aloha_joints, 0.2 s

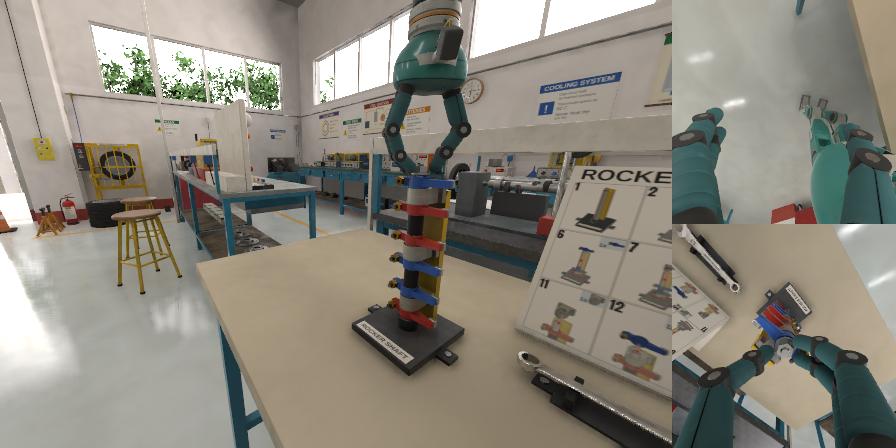R joints 109 35 -78 58 102 -96 -47, 571 -79 274, 0 0 -100, -6 100 0, 21, tips 0 -20 146, 12 18 147, -12 18 147. L joints 91 115 -54 126 -58 102 -42, 271 381 343, 0 1 -100, 16 -99 -1, 126, tips 0 75 145, 12 -74 147, -12 -74 147. Torso joints 478. Base. Head 5 15. Camera 201 8 281, 96 8 -26, 9 -100 0
[1.586, 2.009, -0.942, 2.200, -1.013, 1.777, -0.734, 1.00, 0.000, 0.075, 0.145, 0.012, -0.074, 0.147, -0.012, -0.074, 0.147, 1.902, 0.618, -1.357, 1.013, 1.787, -1.676, -0.820, 0.16, 0.000, -0.020, 0.146, 0.012, 0.018, 0.147, -0.012, 0.018, 0.147, 0.478, 0.000, 0.000, 0.000, 0.086, 0.260]

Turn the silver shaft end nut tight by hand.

[1.587, 2.009, -0.941, 2.200, -1.012, 1.778, -0.734, 1.00, 0.000, 0.075, 0.145, 0.012, -0.074, 0.147, -0.012, -0.074, 0.147, 1.884, 0.612, -1.313, 1.012, 1.752, -1.698, -1.278, 0.16, 0.000, -0.019, 0.146, 0.012, 0.017, 0.147, -0.012, 0.018, 0.147, 0.478, 0.000, 0.000, 0.000, 0.085, 0.260]
